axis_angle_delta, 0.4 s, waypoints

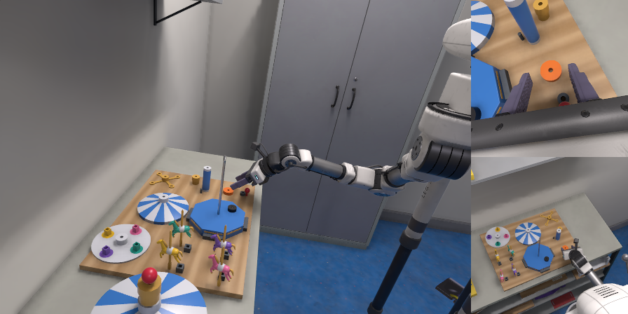R 722 -249 70, 73 -14 -67, -19 -98 0, 54. Base. Camera 681 696 611, 6 -91 -42, -99 -12 12

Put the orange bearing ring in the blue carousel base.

position: 2.7 -0.5 -3.6; rotation: -0.05 -0.02 -1.00 0.5
base: 0.0 0.0 0.0
